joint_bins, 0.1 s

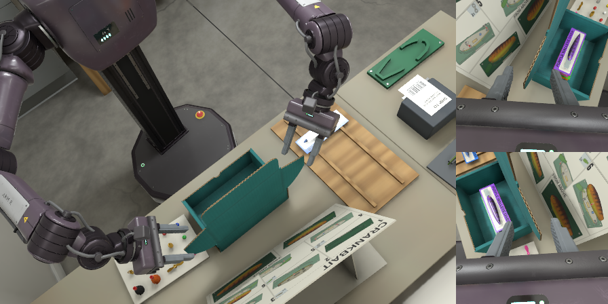R joints 76 50 -64 66 -69 19 -135, 660 -243 205, 33 62 -71, 88 -47 0, 54. L joints 85 26 -75 48 -68 23 -139, 694 85 205, 19 -68 -71, -96 -27 0, 54. Torso joints 762. Base. Camera 985 -203 1067, -43 18 -88, 67 72 -17

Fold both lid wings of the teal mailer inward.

126 126 128 129 130 126 129 125 126 127 128 129 130 126 130 125 128 128 128 128
